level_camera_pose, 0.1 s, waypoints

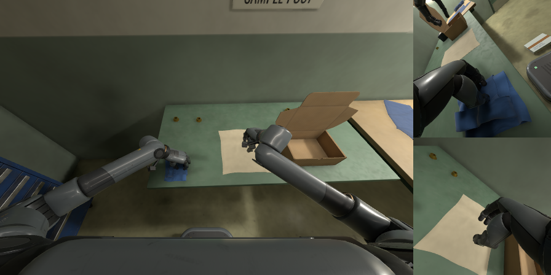R 195 534 371, -2 100 1, -1 -1 100, 36, tips 17 21 123, 26 73 124, 6 73 125, -15 74 120. L -136 669 323, -4 100 -1, -99 -4 -14, 20, tips 16 -29 124, 25 -65 125, 6 -65 125, -14 -66 121. Base. Head 0 52. Camera 690, 0 79 61, 100 0 0
R549634343498600501499499600036t500500500i500500500m500500500r500500500 L466667331496600499401496486020t500500500i500500500m500500500r500500500 B500500500 E500500

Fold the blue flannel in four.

L464667331496600499401496486030t500507500i501492500m500493500r499493500 B501500500 E502501
